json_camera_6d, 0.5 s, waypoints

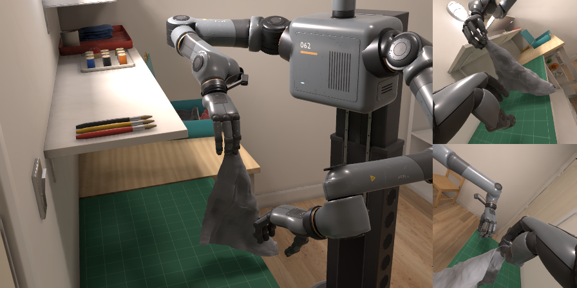R 35 10 1149, 9 98 18, 18 16 -97, 0, tips 15 44 121, 24 55 124, 6 55 123, -13 51 121. L 139 216 1072, -22 75 62, 68 58 -46, 40, tips 17 -18 123, 26 -75 125, 6 -75 125, -15 -76 121. Base. Camera 1581, -6 -92 -38
{"right": {"position": [0.035, 0.010, 1.149], "rotation": [0.979, -0.121, 0.164, 0.182, 0.157, -0.971], "gripper": 0.000, "thumb": [0.015, 0.044, 0.121], "index": [0.024, 0.055, 0.124], "middle": [0.006, 0.055, 0.123], "ring": [-0.013, 0.051, 0.121]}, "left": {"position": [0.139, 0.216, 1.072], "rotation": [0.701, -0.317, 0.639, 0.676, 0.578, -0.456], "gripper": 0.040, "thumb": [0.017, -0.018, 0.123], "index": [0.026, -0.075, 0.125], "middle": [0.006, -0.075, 0.125], "ring": [-0.015, -0.076, 0.121]}, "base": [0.000, 0.000, 0.000]}

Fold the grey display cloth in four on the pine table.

{"right": {"position": [0.041, -0.028, 1.150], "rotation": [0.932, -0.192, 0.309, 0.342, 0.176, -0.923], "gripper": 0.000, "thumb": [0.020, 0.061, 0.113], "index": [0.023, 0.042, 0.118], "middle": [0.006, 0.050, 0.121], "ring": [-0.013, 0.051, 0.121]}, "left": {"position": [0.138, 0.212, 1.072], "rotation": [0.724, -0.311, 0.616, 0.651, 0.603, -0.461], "gripper": 0.040, "thumb": [0.017, -0.018, 0.123], "index": [0.026, -0.075, 0.125], "middle": [0.006, -0.075, 0.125], "ring": [-0.015, -0.075, 0.121]}, "base": [0.000, 0.000, 0.000]}
